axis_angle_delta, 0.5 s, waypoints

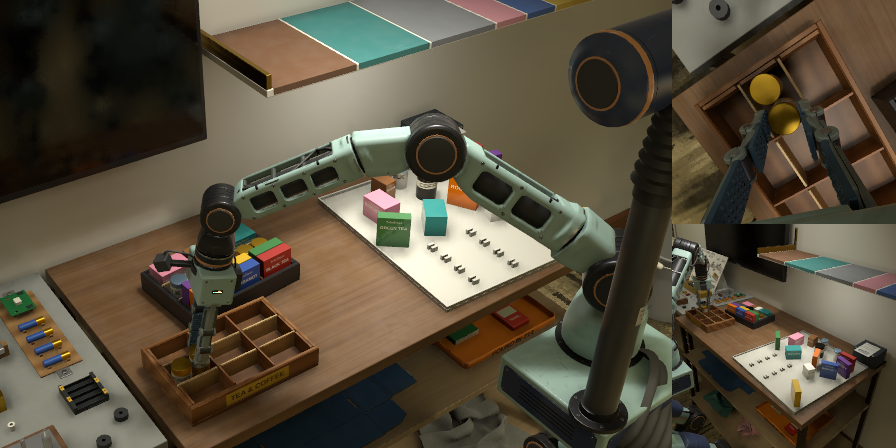R 462 533 83, 6 17 -98, 96 -29 1, 34. Base. Camera -628 1072 1163, 66 -50 -56, -59 -81 3

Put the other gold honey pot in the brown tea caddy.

position: 0.0 0.0 -1.1; rotation: -0.01 0.00 1.00 7.5; gripper: 2.9
